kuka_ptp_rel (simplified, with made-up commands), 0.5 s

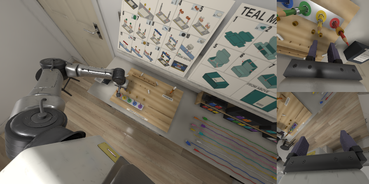R joints 114 73 -72 130 -55 115 -90, 300 -330 596, 0 0 -100, -39 -92 0, 94. L joints 38 63 -70 118 58 -77 -105, 373 312 142, 0 0 -100, -34 94 0, 32. Torso joints 550. Base. Head 37 69. Camera 205 34 814, 29 22 -93, 60 -80 0

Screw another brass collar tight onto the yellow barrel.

L: PTP_REL {A1 -6.92, A2 -6.41, A3 6.13, A4 -8.30, A5 -4.15, A6 0.19, A7 46.31}
L: GRIP(32.3)
